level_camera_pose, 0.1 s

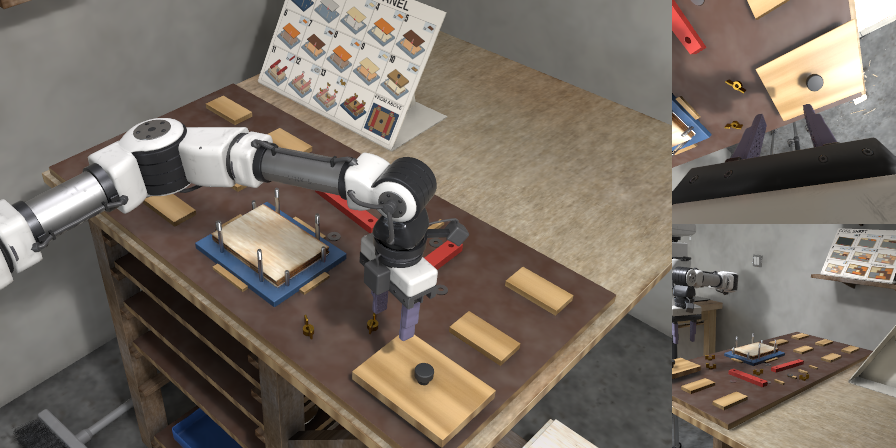R 83 827 805, -1 100 -1, 56 0 -83, 52. Base. Camera 1837, 0 63 77, 100 0 0
R521707451499600499556500417052 B500500500

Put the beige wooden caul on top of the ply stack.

R529708444500600500568500427052
